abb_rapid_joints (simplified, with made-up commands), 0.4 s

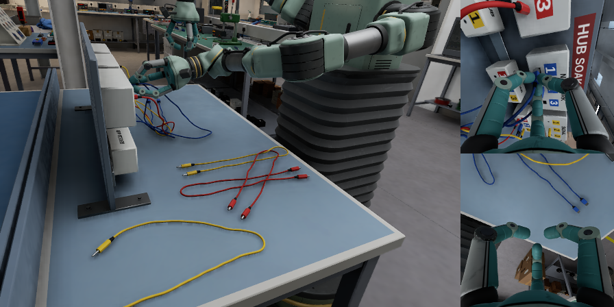R joints 120 40 -119 93 -97 97 -74, 520 -258 231, 0 0 -100, 0 -100 0, 26, tips 0 -21 132, 18 10 133, -18 10 133. L joints 79 5 -97 80 28 -91 -37, 726 -29 181, 97 3 -22, 20 34 92, 6, tips 0 8 146, 11 -7 146, -11 -6 146. Torso joints 401. Base. Camera 840 759 384, -41 -79 -46, -90 43 8
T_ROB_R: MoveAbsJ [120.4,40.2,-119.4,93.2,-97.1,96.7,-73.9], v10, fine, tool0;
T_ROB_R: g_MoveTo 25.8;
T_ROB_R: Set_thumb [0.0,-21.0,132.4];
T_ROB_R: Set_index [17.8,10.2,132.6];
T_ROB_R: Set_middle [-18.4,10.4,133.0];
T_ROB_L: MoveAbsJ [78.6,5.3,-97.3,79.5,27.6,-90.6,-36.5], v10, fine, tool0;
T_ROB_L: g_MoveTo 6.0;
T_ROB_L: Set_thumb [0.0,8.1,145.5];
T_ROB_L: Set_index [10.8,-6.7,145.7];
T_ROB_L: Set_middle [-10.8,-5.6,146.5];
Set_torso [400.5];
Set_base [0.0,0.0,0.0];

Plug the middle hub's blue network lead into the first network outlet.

T_ROB_R: MoveAbsJ [120.2,40.0,-119.4,92.8,-97.0,96.7,-74.1], v10, fine, tool0;
T_ROB_R: g_MoveTo 25.9;
T_ROB_R: Set_thumb [0.0,-21.6,132.4];
T_ROB_R: Set_index [18.1,10.2,132.7];
T_ROB_R: Set_middle [-18.2,10.3,132.9];
T_ROB_L: MoveAbsJ [79.2,4.6,-98.8,77.6,27.7,-90.3,-39.1], v20, fine, tool0;
T_ROB_L: g_MoveTo 0.0;
T_ROB_L: Set_thumb [0.0,-4.2,138.9];
T_ROB_L: Set_index [-6.4,4.1,135.6];
T_ROB_L: Set_middle [7.1,4.3,135.5];
